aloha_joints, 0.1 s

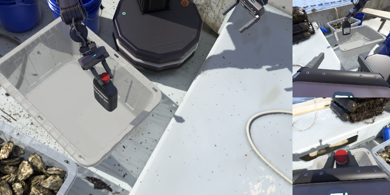R joints -21 82 -17 95 -4 11 -112, 510 -427 615, 74 32 -60, 40 -92 0, 38. L joints 49 84 -79 122 -20 21 -139, 409 151 704, 26 -82 -51, -96 -21 -16, 110. Torso joints 510. Camera 1191 -571 1857, -40 20 -89, 28 96 9
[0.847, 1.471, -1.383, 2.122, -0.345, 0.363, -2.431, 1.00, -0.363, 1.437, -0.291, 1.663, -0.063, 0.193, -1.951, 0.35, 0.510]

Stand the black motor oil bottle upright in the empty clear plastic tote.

[0.848, 1.471, -1.383, 2.122, -0.346, 0.363, -2.431, 1.00, -0.573, 1.607, -0.319, 1.576, 0.211, 0.351, -1.817, 0.26, 0.510]
